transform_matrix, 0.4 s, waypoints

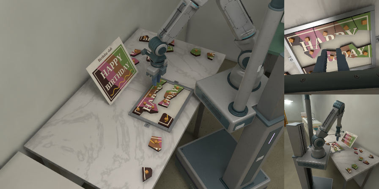R 249 401 124, 1 0 -100, 42 -91 0, 19. Base. Camera -635 915 1124, 61 -30 -73, -44 -90 0
matrix: 0.906 0.422 0.005 0.249 0.422 -0.906 0.000 0.401 0.005 0.002 -1.000 0.124; gripper: 0.019
base: 0.000 0.000 0.000

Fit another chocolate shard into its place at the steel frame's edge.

matrix: 0.793 0.609 0.003 0.138 0.609 -0.793 0.007 0.510 0.007 -0.004 -1.000 0.115
